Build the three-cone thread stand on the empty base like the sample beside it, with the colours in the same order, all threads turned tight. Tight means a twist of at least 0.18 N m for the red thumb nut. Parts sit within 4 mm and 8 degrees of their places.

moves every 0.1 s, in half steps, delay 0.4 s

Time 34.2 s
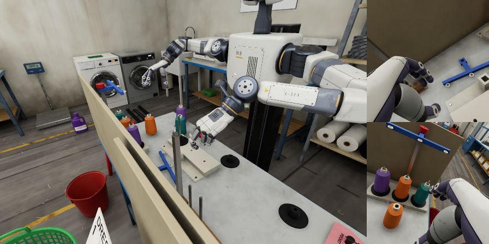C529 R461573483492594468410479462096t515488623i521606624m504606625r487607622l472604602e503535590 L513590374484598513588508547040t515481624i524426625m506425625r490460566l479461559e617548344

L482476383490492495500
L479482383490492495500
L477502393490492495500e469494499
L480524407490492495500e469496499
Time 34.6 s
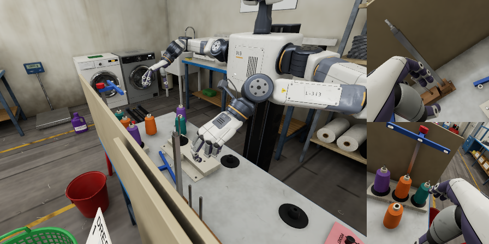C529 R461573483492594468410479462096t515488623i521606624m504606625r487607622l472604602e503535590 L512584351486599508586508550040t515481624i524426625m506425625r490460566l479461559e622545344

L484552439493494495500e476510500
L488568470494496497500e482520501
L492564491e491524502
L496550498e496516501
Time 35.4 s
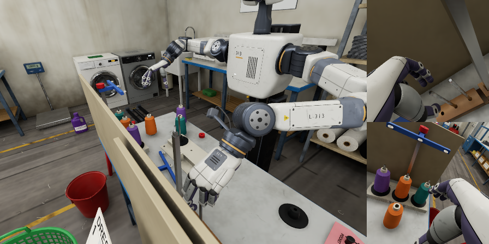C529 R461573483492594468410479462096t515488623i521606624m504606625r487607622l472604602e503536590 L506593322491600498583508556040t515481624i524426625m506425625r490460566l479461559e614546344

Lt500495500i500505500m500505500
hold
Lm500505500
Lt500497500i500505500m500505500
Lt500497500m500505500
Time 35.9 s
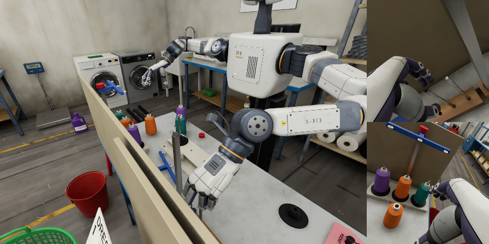C529 R461573483492594468410479462096t515488623i521606624m504606625r487607622l472604602e503535590 L506596323491600498583509556040t515481624i524426625m506425625r490460566l479461559e614547344

Lt500497500i500505500m500505500
Lt500496500i500505500m500505500
Lt500496500i500505500m500505500
Lt500496500i500505500m500505500
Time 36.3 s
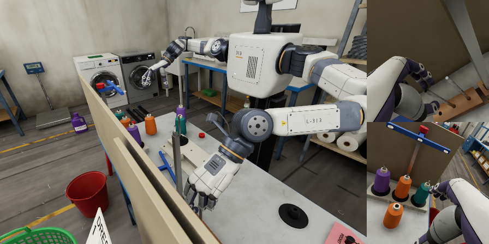C529 R461573483492594468410479462096t515488623i521606624m504606625r487607622l472604602e503535590 L506596323491600498583509556028t515475624i524432625m506432625r490460566l479461559e614547344

Lt500496500i500505500m500505500
Lt500496500i500505500m500505500
Lt500496500i500505500m500505500
Lt500496500i500505500m500505500
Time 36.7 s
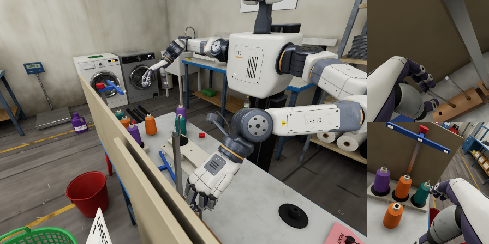C529 R461573483492594468410479462096t515488623i521606624m504606625r487607622l472604602e503535590 L506596323491600498583509556018t515471624i524438625m506438625r490460566l479461559e614547344

Lt500496500i500505500m500505500
Lt499496500i500505500m500505500
Lt499496500m500503500
Lt500499499i499502499m500501499
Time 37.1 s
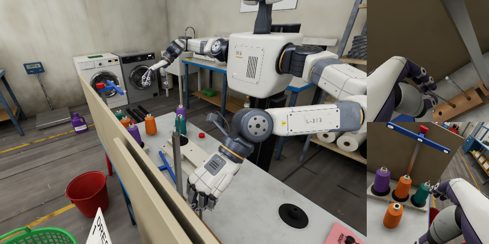C529 R461573483492594468410479462096t515488623i521606624m504606625r487607622l472604602e503535590 L506596323491600498583509556008t515467624i524444625m506444625r490460566l479461559e614547344

Lt500496498i499502498m500502498r500500498l500500499
Lr500500497l500500497
Lt500495499i499503499m500503499
Lr500500497
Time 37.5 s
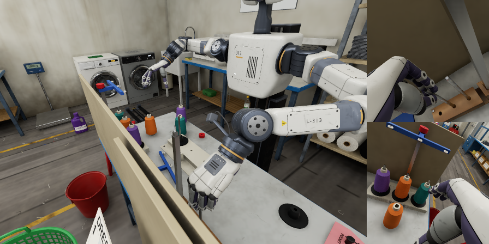C529 R461573483492594468410479462096t515488623i521606624m504606625r487607622l472604602e503535590 L506596323491600498583509556000t515464625i524448626m506448626r490460566l479461559e614547344

Lr500499498l500499498
hold
hold
L500496500
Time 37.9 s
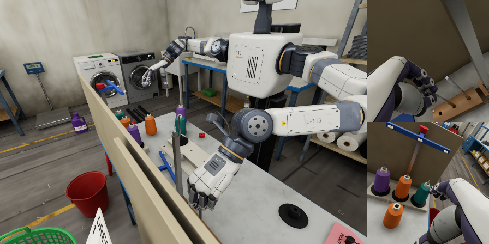C529 R461573483492594468410479462096t515488623i521606624m504606625r487607622l472604602e503535590 L506596323491600498583509556000t515463624i524449625m507449625r490460563l478461557e614547344

L500480500
L500460500
L501446501
L501444507
L500454527500502500500
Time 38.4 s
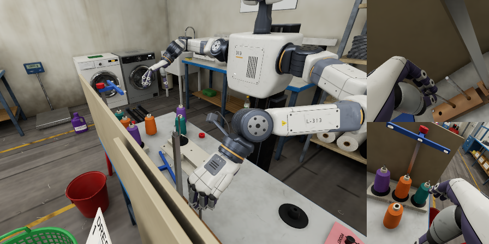C529 R461573483492594468410479462096t515488623i521606624m504606625r487607622l472604602e503535590 L506596323491600498583509556000t515463624i524449625m507449625r491459561l478460555e614547344

L498464554500506500500
L497474585500508500500r499500499
L497478606500508500500t501495499
L497484617501508499500l501500499e489490500
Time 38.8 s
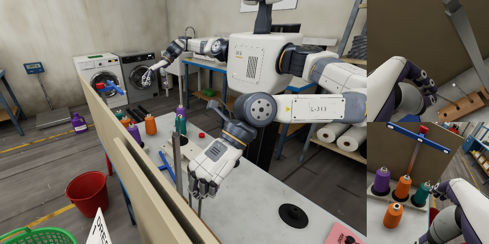C529 R461573483492594468410479462096t515488623i521606624m504606625r487607622l472604602e503535590 L506586323491600498583509556000t515463624i524449625m507449625r491459561l478460555e614545343

L497488620501508499500r500499499e479490501
L497490620501508499500e473490500
L497492620500508500500
L498490619500508500500
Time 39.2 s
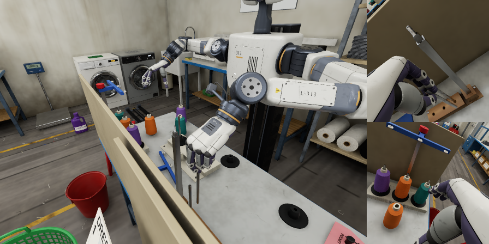C529 R461573483492594468410479462096t515488623i521606624m504606625r487607622l472604602e503535590 L506581340490600498585509552000t515463624i524449625m507449625r490459561l478460555e614543343

L497490620500508500500
L497490620501508499500
L495490622501508499500
L495492619500508500500e426490517
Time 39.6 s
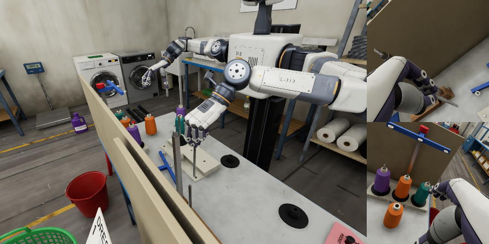C529 R461573483492594468410479462096t515488623i521606624m504606625r487607622l472604602e503536590 L505579364491600499588509547000t515463624i524449625m507449625r490458560l479460554e609542343

L497494617500508500500
L499502605500508500500
L499512588501506499500
L499524552501504499500
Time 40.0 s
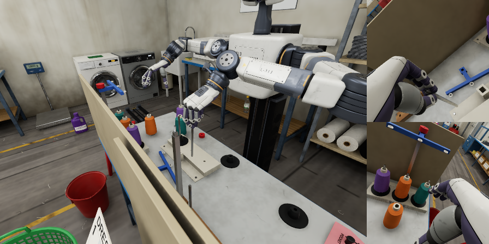C529 R461573483492594468410479462096t515488623i521606624m504606625r487607622l472604602e503536590 L504577388491600499590509542000t515463624i524449625m507449625r490458560l479460554e598541345

L499530525
L500528506
L500522500
L500516500
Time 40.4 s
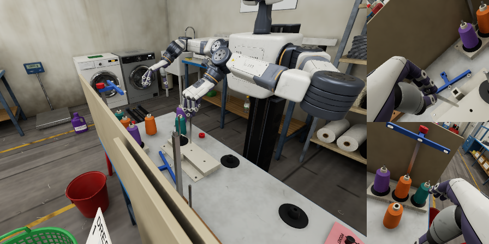C529 R461573483492594468410479462096t515488623i521606624m504606625r487607622l472604602e503536590 L504578407491600500592509538000t515463624i524449625m507449625r490458560l479460554e583541350

L500514500
L500512500
L501510499
L501508499
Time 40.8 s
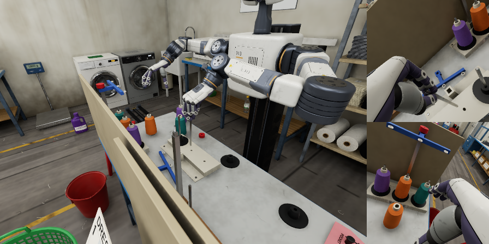C529 R461573483492594468410479462096t515488623i521606624m504606625r487607622l472604602e503536590 L504583409491600500592508538000t515463624i524449625m507449625r490458560l479460554e581544351

L500508500
L500506500
L500504500
L500504500
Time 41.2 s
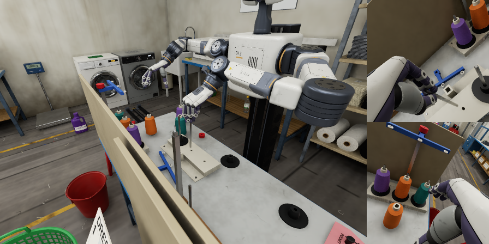C529 R461573483492594468410479462096t515488623i521606624m504606625r487607622l472604602e503536590 L504585409491600500592508538000t515463624i524449625m507449625r490458560l479460554e581545351

hold
hold
hold
L500504503
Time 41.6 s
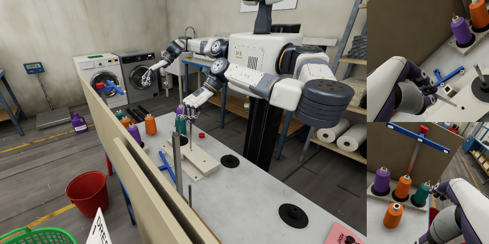C529 R461573483492594468410479462096t515488623i521606624m504606625r487607622l472604602e503536590 L504586409491600500592508538000t515463624i524449625m507449625r490458560l479460554e581546351

L503506506e499494499
L504508510e496498501
L505506512
L504508510
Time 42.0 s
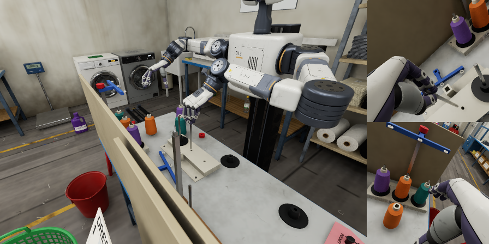C529 R461573483492594468410479462096t515488623i521606624m504606625r487607622l472604602e503536590 L504587409491600500592508538000t515463624i524449625m507449625r490458560l479460554e581547351

L505510509
L503508506
L500506503
L500506500
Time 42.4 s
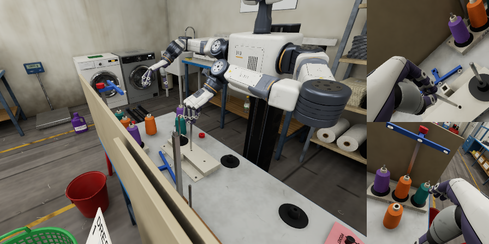C529 R461573483492594468410479462096t515488623i521606624m504606625r487607622l472604602e503535590 L505588411491600500592508538000t515463624i524449625m507449625r490458560l479460554e581546351

L500504500
L500504500
hold
L500502500
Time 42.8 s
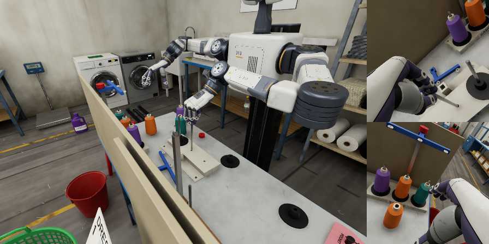C529 R461573483492594468410479462096t515488623i521606624m504606625r487607622l472604602e503535590 L505590411491600500592508538000t515463624i524449625m507449625r490458560l479460554e580548352

L500502500
L500504500
L500504500
L500506500
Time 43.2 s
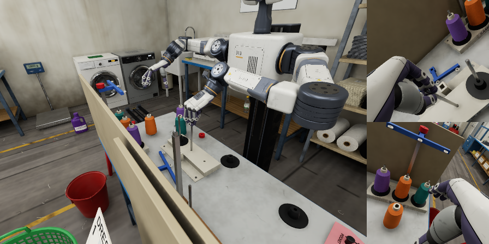C529 R461573483492594468410479462096t515488623i521606624m504606625r487607622l472604602e503535590 L505591411491600500592508538000t515463624i524449625m507449625r490458560l479460554e580548352

L500506500
hold
hold
hold
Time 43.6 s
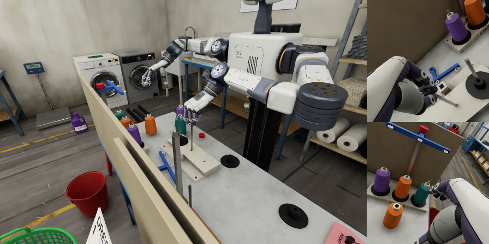C529 R461573483492594468410479462096t515488623i521606624m504606625r487607622l472604602e503535590 L505591411491600500592508538000t515463624i524449625m507449625r490458560l479460554e580549352

L496506501499500496500
L490512504499500493500
L490518504
L496520501
L500514500
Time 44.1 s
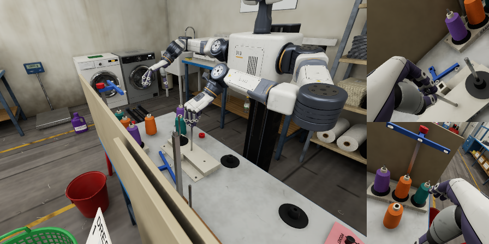C529 R461573483492594468410479462096t515488623i521606624m504606625r487607622l472604602e503535590 L505592411491600500592508538000t515463624i524449625m507449625r490458560l479460554e580549352

hold
hold
L500500500
hold
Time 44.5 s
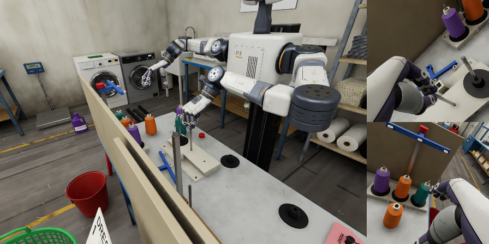C529 R461573483492594468410479462096t515488623i521606624m504606625r487607622l472604602e503535590 L504596412494600500592505538000t515463624i524449625m507449625r490458560l479460554e578550353

Lt500497499i500501500m500500499
Lt500506500i501491501m500490501r500500502l500500502
Lt500515500i502482501m501481501r500501505
Lt500517500i501478500m500484500
Lt500513500i499484499m499485499r500502503l500500502
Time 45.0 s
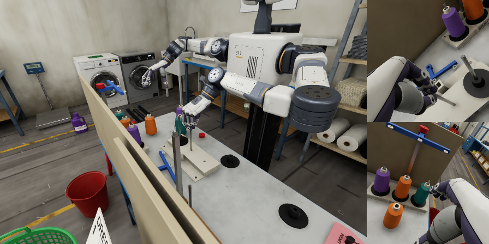C529 R461573483492594468410479462096t515488623i521606624m504606625r487607622l472604602e503535590 L504596412494600500592506538000t515463624i524449625m507449625r490458560l479460554e578551353

Lr500500502
Ll500500502
hold
hold
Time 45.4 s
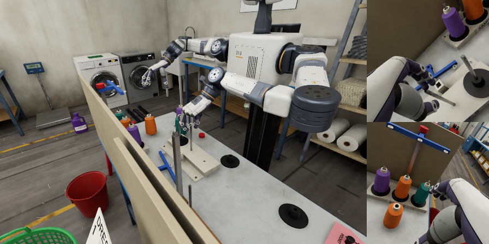C529 R461573483492594468410479462096t515488623i521606624m504606625r487607622l472604602e503535590 L504596412494600500592506538031t515477624i525430626m507432625r490460564l478460556e578551353

Ll500501501
hold
hold
hold
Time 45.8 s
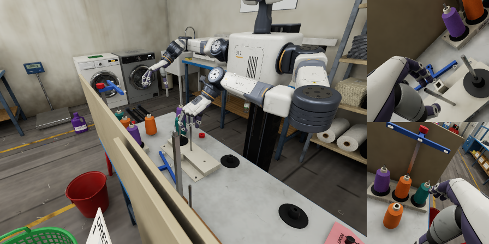C529 R461573483492594468410479462096t515488623i521606624m504606625r487607622l472604602e503535590 L504596412494600500592506538040t515481624i524425625m506426625r490460566l478460558e578551353

hold
hold
hold
L500488500
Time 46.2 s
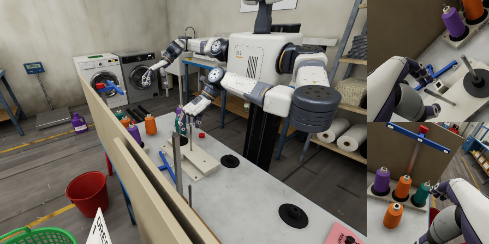C529 R461573483492594468410479462096t515488623i521606624m504606625r487607622l472604602e503535590 L504596412494600500592506538040t515481624i524425625m506426625r490460566l478461559e578551353

L501468501
L504454499500502500500l501500500e500472497
L507456493e509472492
L515472478504504502500e538480479
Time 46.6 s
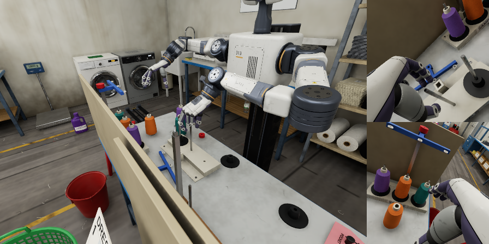C529 R461573483492594468410479462096t515488623i521606624m504606625r487607622l472604602e503535590 L504596412494600500592506538040t515481624i524425625m506426625r490460566l478461559e578551353

L527498461508506503500
L541522441513508505500
L551542426514510506500
L560554423515512508500
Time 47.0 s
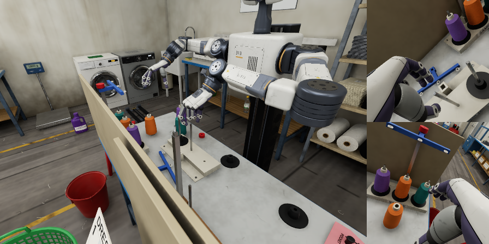C529 R461573483492594468410479462096t515488623i521606624m504606625r487607622l472604602e503535590 L505588411494600500593506537040t515481624i524425625m506426625r490460566l479461559e579546352

L568558432515512508500e652512488
L576562449514512506500
L585562468515512505500
L592564488515512505500
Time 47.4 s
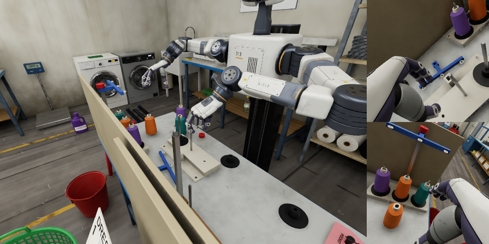C529 R461573483492594468410479462096t515488623i521606624m504606625r487607622l472604602e503536590 L513593399491599509595506532040t515481624i524425625m506426625r490460566l479461559e597549346

L593560501515510505500
L586560513515510505500
L573560517513510505500
L549560517511508503500
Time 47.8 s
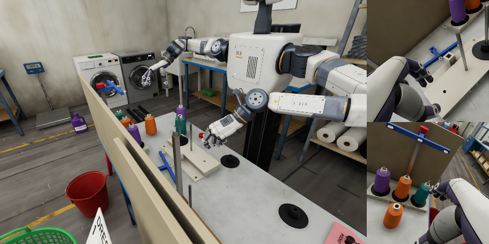C529 R461573483492594468410479462096t515488623i521606624m504606625r487607622l472604602e503535590 L528605391488597520597507524040t515481624i524425625m506426625r490460566l479461559e626551345

L519560518507506502500
L499554517
L492546515
L495530510
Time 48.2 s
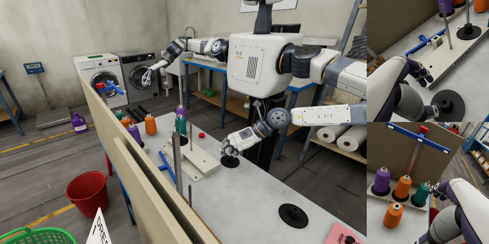C529 R461573483492594468410479462096t515488623i521606624m504606625r487607622l472604602e503535590 L544616394486595529598509518040t515481624i524425625m506426625r490460566l479461559e645549349

L498514504
hold
hold
hold
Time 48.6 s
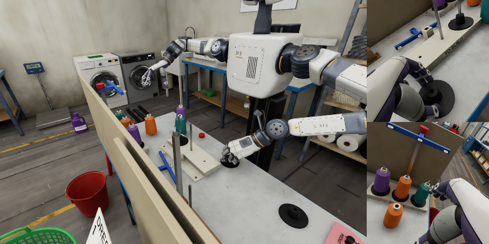C529 R461573483492594468410479462096t515488623i521606624m504606625r487607622l472604602e503535590 L545627397486594532598509517040t515481624i524425625m506426625r490460566l479461559e644554350

Lt500488500i500511500m500511500
hold
Lt500488500i500512500m500511500
Lt500498499i500501500m501500500
Lt501493498i499502499m500501499r500500498l500500499
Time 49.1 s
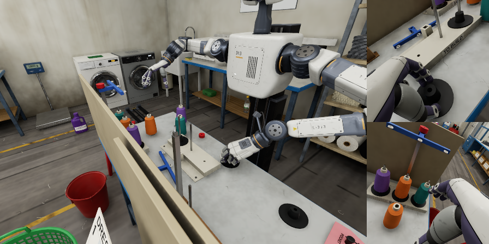C529 R461573483492594468410479462096t515488623i521606624m504606625r487607622l472604602e503535590 L544627397486594532598509517040t515481624i524426625m506426625r490460566l479461559e644555350

Lt501487496i499504498m500503498r500500497l500500497
L499490501t501487496i499506498m500505498
L499470501500498500500t501487496i499508498m500507498r500500497
L489442502500496500500r500500497l501499498
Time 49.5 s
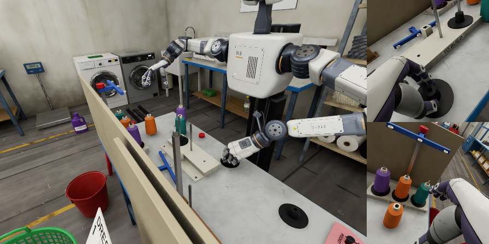C529 R461573483492594468410479462096t515488623i521606624m504606625r487607622l472604602e503535590 L544627397486594532598509517023t515472625i524434626m506434625r490460566l479461559e644555350

L474420507500492500500t501488497l501499498
L457410512500490500500r500500497l501499498e467488487
L446404518500488500500l500500498e445490482
L438400519500488500500r500499497l500500498e430490480
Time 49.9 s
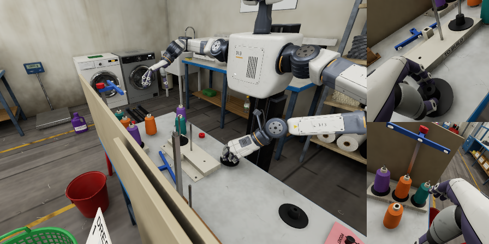C529 R461573483492594468410479462096t515488623i521606624m504606625r487607622l472604602e503535590 L544624397486594531598509518021t515470624i524434625m506435625r490460562l479461556e644554350

L437400520500488500500e422490480
L438402519500488500500t502487496r500499498l500499498e414486484
L438404519500488500500e413482485
L444418516500488500500r499499498e414480492
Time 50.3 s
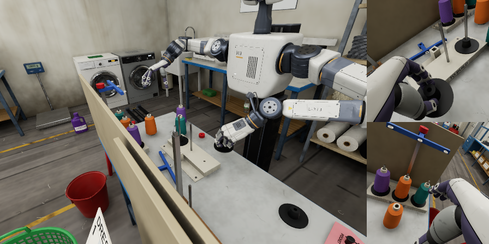C529 R461573483492594468410479462096t515488623i521606624m504606625r487607622l472604602e503535590 L536606400484594530597509525021t515471624i524435625m506435625r490460559l479460553e639551347

L451438515500490500500e425482496
L467472511500492500500
L483502505
L496520501
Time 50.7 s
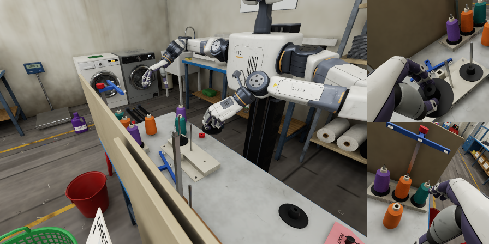C529 R461573483492594468410479462096t515488623i521606624m504606625r487607622l472604602e503535590 L523587403481594529594509533021t515471624i524435625m506435625r490459557l478459551e623549344

L500516500
hold
hold
L500500500500498500500
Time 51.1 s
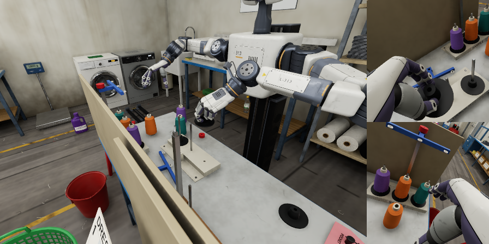C529 R461573483492594468410479462096t515488623i521606624m504606625r487607622l472604602e503535590 L518583405480594528593508537021t515471624i524435625m506435625r490458556l478459551e612547344

hold
hold
L483500508499500501500
L464502517497500500500
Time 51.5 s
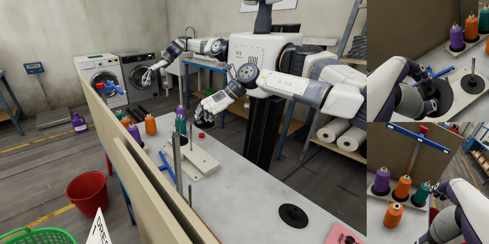C529 R461573483492594468410479462096t515488623i521606624m504606625r487607622l472604602e503535590 L518584405480594528593509537021t515471624i524435625m506435625r490458556l478459551e612548344

L448502526
L445502526496500498500
L451504524
L464506517496500501500
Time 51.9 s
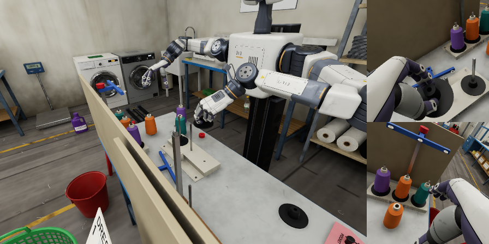C529 R461573483492594468410479462096t515488623i521606624m504606625r487607622l472604602e503535590 L516584406480594527592509538021t515471624i524435625m506435625r490458556l478459551e610548344

L481510509
L494510503
L500512500
L500512500e501498499
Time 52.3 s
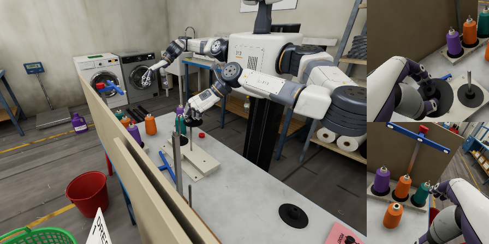C529 R461573483492594468410479462096t515488623i521606624m504606625r487607622l472604602e503535590 L506585411481595525592509537021t515471624i524435625m506435625r490458556l478459551e597550346

L500514500e501498499
L500512500e503504500
hold
hold
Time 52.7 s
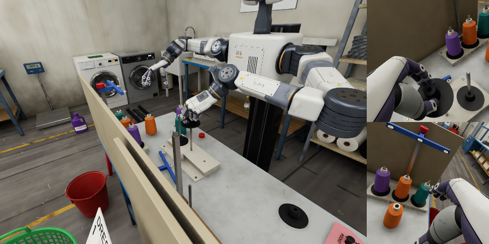C529 R461573483492594468410479462096t515488623i521606624m504606625r487607622l472604602e503535590 L504587411480595524592510537021t515471624i524435625m506435625r490458556l478459551e594551347

hold
hold
L500518500
L500538497
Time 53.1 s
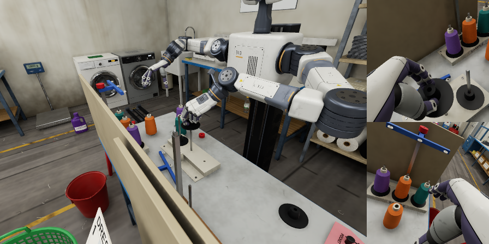C529 R461573483492594468410479462096t515488623i521606624m504606625r487607622l472604602e503535590 L504589411480595524592510537021t515471624i524435625m506435625r490458556l478459551e594552347

L500560497
L499568499
L501574501e504534507
L501576501t500487497r500499500
L500576500500500500500
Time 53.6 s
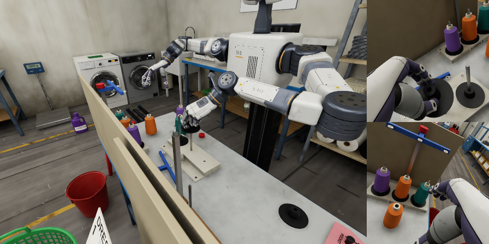C529 R461573483492594468410479462096t515488623i521606624m504606625r487607622l472604602e503535590 L504594411480595524592510537021t515471624i524435625m506435625r490458556l478459551e594554347

L500574500
L500560500
L500546500
L500532500
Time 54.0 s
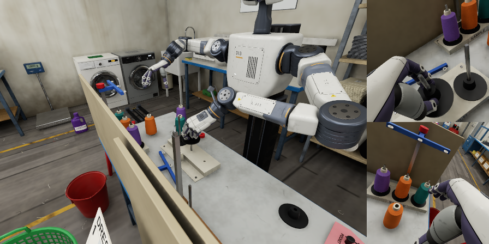C529 R461573483492594468410479462096t515488623i521606624m504606625r487607622l472604602e503536590 L504608411480595525592510537021t515471624i524435625m506435625r490458556l478459551e596561349

L500524500
L500514500
hold
hold
